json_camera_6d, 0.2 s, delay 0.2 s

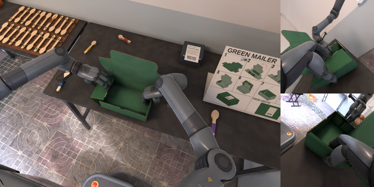R 52 51 933, 5 53 85, -97 -18 17, 3, tips 16 37 122, 24 56 122, 6 56 123, -13 54 120. L -183 -35 906, 51 53 67, -80 1 60, 58, tips 15 4 124, 26 -69 126, 6 -72 126, -13 -56 119. Base. Camera 1659, 0 -47 -88
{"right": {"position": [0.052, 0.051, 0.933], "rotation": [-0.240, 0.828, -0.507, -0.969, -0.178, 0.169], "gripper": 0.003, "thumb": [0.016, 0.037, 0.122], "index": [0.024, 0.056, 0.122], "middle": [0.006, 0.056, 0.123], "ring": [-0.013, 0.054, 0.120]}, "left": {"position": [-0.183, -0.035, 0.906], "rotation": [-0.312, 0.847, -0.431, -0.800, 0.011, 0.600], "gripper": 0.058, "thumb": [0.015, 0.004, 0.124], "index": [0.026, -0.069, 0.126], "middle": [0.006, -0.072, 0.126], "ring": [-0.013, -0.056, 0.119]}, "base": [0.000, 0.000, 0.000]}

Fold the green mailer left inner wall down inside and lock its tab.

{"right": {"position": [0.052, 0.052, 0.937], "rotation": [-0.241, 0.827, -0.508, -0.969, -0.178, 0.170], "gripper": 0.000, "thumb": [0.021, 0.067, 0.107], "index": [0.022, 0.038, 0.113], "middle": [0.006, 0.049, 0.120], "ring": [-0.013, 0.050, 0.118]}, "left": {"position": [-0.203, -0.032, 0.927], "rotation": [-0.319, 0.845, -0.428, -0.684, 0.107, 0.722], "gripper": 0.043, "thumb": [0.018, -0.037, 0.124], "index": [0.023, -0.043, 0.116], "middle": [0.006, -0.054, 0.119], "ring": [-0.014, -0.056, 0.119]}, "base": [0.000, 0.000, 0.000]}
